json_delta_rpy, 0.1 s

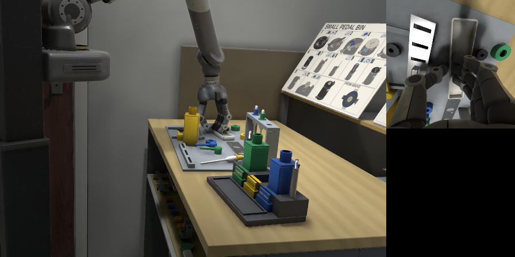R 649 -18 854, 10 -4 -99, 93 -35 11, 10, tips 0 -18 175, 30 15 178, 0 15 178, -30 16 178. Base. Camera -450 -1146 1234, 64 73 -24, 76 -65 6

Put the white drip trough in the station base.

{"arm": {"grip": 0.01, "thumb": {"thumb_x": 0.0, "thumb_y": 1.0, "thumb_z": 0.0}, "index": {"index_x": 0.0, "index_y": -1.6, "index_z": 0.0}, "middle": {"middle_x": 0.0, "middle_y": -1.2, "middle_z": 0.0}, "ring": {"ring_x": 0.0, "ring_y": -1.0, "ring_z": 0.0}}}
